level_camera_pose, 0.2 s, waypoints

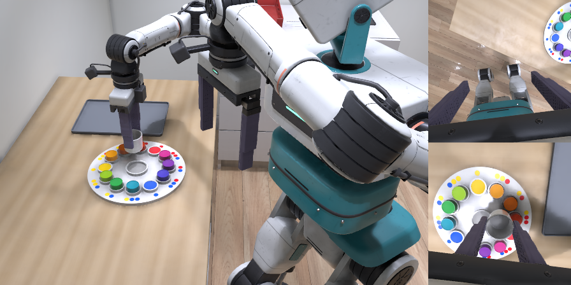R -210 705 974, 0 100 0, 17 0 98, 52. L 28 488 663, 0 100 0, -50 0 86, 128. Base. Camera 790, 1 59 80, 100 -2 0
R447676493500600500517500598052 L507622416500600500450500586128 B500500500

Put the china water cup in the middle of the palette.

R450678485500600500516500599042
